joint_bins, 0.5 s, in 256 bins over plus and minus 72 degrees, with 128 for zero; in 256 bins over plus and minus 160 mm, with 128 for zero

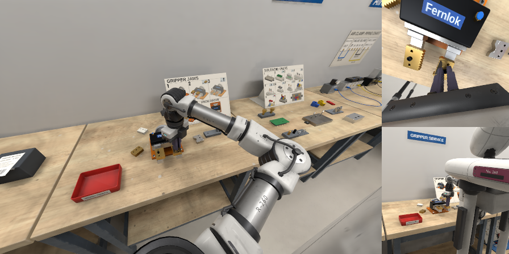R joints 77 96 -73 117 -76 102 -168, 635 -129 971, 0 1 -100, 50 -86 -1, 9. Torso joints 580. Base. Camera 250 -34 1384, 73 -31 -61, -39 -92 0

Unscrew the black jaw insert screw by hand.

129 131 126 128 129 125 157 55 128 128 128 128
